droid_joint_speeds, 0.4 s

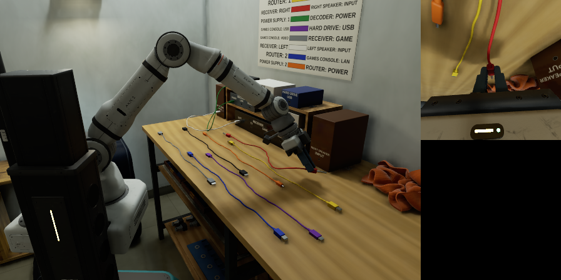R joints 80 37 91 -44 29 70, 103 -691 60, -25 -52 -82, 90 -44 0, 13. Torso joints 353. Base. Camera -763 -423 491, 93 6 -36, 5 -100 -3

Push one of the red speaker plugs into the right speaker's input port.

[0.07, -0.16, 0.25, 0.46, -0.43, -1.00, 1.00, 0.000, 0.000, 0.000, 0.000]
